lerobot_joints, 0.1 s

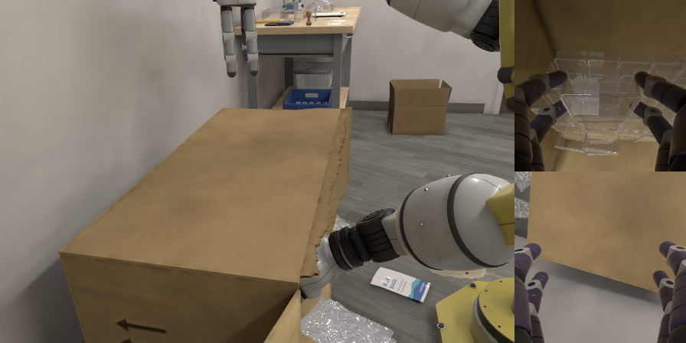R joints 125 43 -112 74 -68 98 128, 797 -489 921, 0 0 -100, 17 98 0, 202, tips 29 -117 235, 29 116 235, -29 116 235, -29 -116 235. L joints 90 16 -124 89 4 -39 -160, 922 -27 495, 76 -40 -50, -47 -88 0, 116, tips 29 72 235, 29 -70 234, -29 -70 234, -29 71 235. Torso joints 362. Camera 1073 710 1130, -23 -88 -42, -96 27 -4
{"right_j1.pos": 125.1, "right_j2.pos": 43.2, "right_j3.pos": -111.5, "right_j4.pos": 74.4, "right_j5.pos": -68.1, "right_j6.pos": 97.9, "right_j7.pos": 128.3, "right_grip.pos": 100, "right_thumb_x.pos": 29.5, "right_thumb_y.pos": -116.6, "right_thumb_z.pos": 234.7, "right_index_x.pos": 29.5, "right_index_y.pos": 116.4, "right_index_z.pos": 234.7, "right_middle_x.pos": -29.5, "right_middle_y.pos": 116.4, "right_middle_z.pos": 234.7, "right_ring_x.pos": -29.5, "right_ring_y.pos": -116.4, "right_ring_z.pos": 234.7, "left_j1.pos": 90.1, "left_j2.pos": 16.4, "left_j3.pos": -124.3, "left_j4.pos": 89.5, "left_j5.pos": 4.0, "left_j6.pos": -39.3, "left_j7.pos": -160.4, "left_grip.pos": 58, "left_thumb_x.pos": 29.5, "left_thumb_y.pos": 71.6, "left_thumb_z.pos": 234.5, "left_index_x.pos": 29.5, "left_index_y.pos": -70.4, "left_index_z.pos": 234.4, "left_middle_x.pos": -29.5, "left_middle_y.pos": -70.5, "left_middle_z.pos": 234.5, "left_ring_x.pos": -29.5, "left_ring_y.pos": 71.3, "left_ring_z.pos": 234.6, "t1.pos": 361.8}

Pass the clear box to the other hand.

{"right_j1.pos": 125.1, "right_j2.pos": 43.6, "right_j3.pos": -111.3, "right_j4.pos": 74.8, "right_j5.pos": -67.7, "right_j6.pos": 97.6, "right_j7.pos": 128.9, "right_grip.pos": 100, "right_thumb_x.pos": 29.5, "right_thumb_y.pos": -113.6, "right_thumb_z.pos": 234.7, "right_index_x.pos": 29.5, "right_index_y.pos": 113.3, "right_index_z.pos": 234.7, "right_middle_x.pos": -29.5, "right_middle_y.pos": 113.4, "right_middle_z.pos": 234.7, "right_ring_x.pos": -29.5, "right_ring_y.pos": -113.3, "right_ring_z.pos": 234.7, "left_j1.pos": 90.1, "left_j2.pos": 16.9, "left_j3.pos": -124.3, "left_j4.pos": 90.5, "left_j5.pos": 3.6, "left_j6.pos": -39.9, "left_j7.pos": -160.3, "left_grip.pos": 50, "left_thumb_x.pos": 29.5, "left_thumb_y.pos": 59.3, "left_thumb_z.pos": 233.9, "left_index_x.pos": 29.5, "left_index_y.pos": -51.0, "left_index_z.pos": 232.9, "left_middle_x.pos": -29.5, "left_middle_y.pos": -50.6, "left_middle_z.pos": 233.0, "left_ring_x.pos": -29.5, "left_ring_y.pos": 49.7, "left_ring_z.pos": 232.7, "t1.pos": 361.8}
